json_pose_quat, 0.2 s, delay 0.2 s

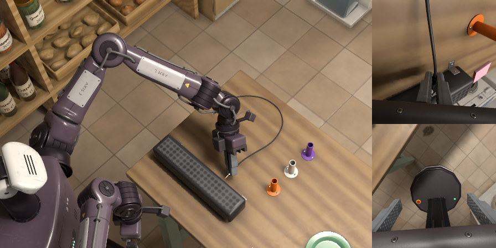R 308 -4 155, 0 0 -100, 0 -100 0, 110. L 566 218 41, 6 -62 -78, 54 -63 55, 7. Camera 541 -577 1697, -6 50 -86, 100 0 -7
{"right": {"position": [0.308, -0.004, 0.155], "rotation": [0.002, 1.000, 0.000, -0.001], "gripper": 0.110}, "left": {"position": [0.566, 0.218, 0.041], "rotation": [0.326, 0.901, 0.277, -0.065], "gripper": 0.007}}

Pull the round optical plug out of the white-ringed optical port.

{"right": {"position": [0.307, -0.005, 0.155], "rotation": [0.001, 1.000, 0.000, 0.000]}, "left": {"position": [0.585, 0.213, 0.062], "rotation": [0.277, 0.932, 0.224, 0.063], "gripper": 0.000}}
